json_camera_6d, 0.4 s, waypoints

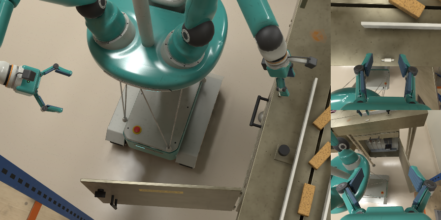R -276 -49 1224, 88 27 40, -20 96 -21, 96. L 374 -83 1339, 43 47 77, -35 87 -34, 58. Camera 2320, -6 -38 -92
{"right": {"position": [-0.276, -0.049, 1.224], "rotation": [0.438, -0.106, -0.893, -0.195, 0.958, -0.209], "gripper": 0.096}, "left": {"position": [0.374, -0.083, 1.339], "rotation": [0.836, 0.123, -0.535, -0.346, 0.875, -0.340], "gripper": 0.058}}

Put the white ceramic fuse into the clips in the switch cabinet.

{"right": {"position": [-0.276, -0.049, 1.224], "rotation": [0.438, -0.106, -0.893, -0.195, 0.958, -0.209], "gripper": 0.096}, "left": {"position": [0.370, -0.069, 1.359], "rotation": [0.836, 0.122, -0.535, -0.346, 0.874, -0.340], "gripper": 0.053}}
